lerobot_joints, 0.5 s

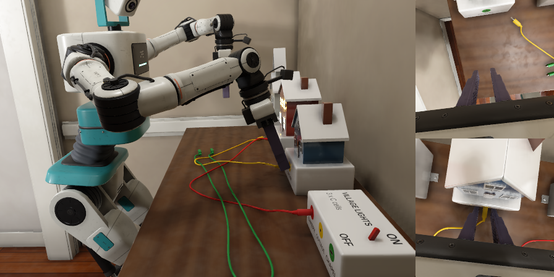R joints 67 58 -61 102 -113 86 39, 547 -327 57, 35 -1 -94, -1 -100 0, 29. L joints 114 44 -100 109 -71 91 -116, 417 179 152, 0 0 -100, 0 -100 0, 28. Torso joints 280. Base. Camera 413 -1113 352, -6 96 -28, 100 4 -5
{"right_j1.pos": 66.8, "right_j2.pos": 58.5, "right_j3.pos": -60.8, "right_j4.pos": 101.9, "right_j5.pos": -113.2, "right_j6.pos": 85.6, "right_j7.pos": 39.3, "right_grip.pos": 22, "left_j1.pos": 114.0, "left_j2.pos": 43.7, "left_j3.pos": -99.8, "left_j4.pos": 109.0, "left_j5.pos": -71.3, "left_j6.pos": 91.0, "left_j7.pos": -115.9, "left_grip.pos": 22, "t1.pos": 280.1, "forward.pos": 0.0, "left.pos": 0.0, "turn_left.pos": 0.0}

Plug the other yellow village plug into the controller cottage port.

{"right_j1.pos": 68.1, "right_j2.pos": 59.9, "right_j3.pos": -59.5, "right_j4.pos": 105.5, "right_j5.pos": -111.5, "right_j6.pos": 88.3, "right_j7.pos": 41.0, "right_grip.pos": 22, "left_j1.pos": 114.0, "left_j2.pos": 43.7, "left_j3.pos": -99.8, "left_j4.pos": 109.0, "left_j5.pos": -71.3, "left_j6.pos": 91.0, "left_j7.pos": -116.0, "left_grip.pos": 22, "t1.pos": 280.2, "forward.pos": -0.1, "left.pos": 0.0, "turn_left.pos": 0.0}
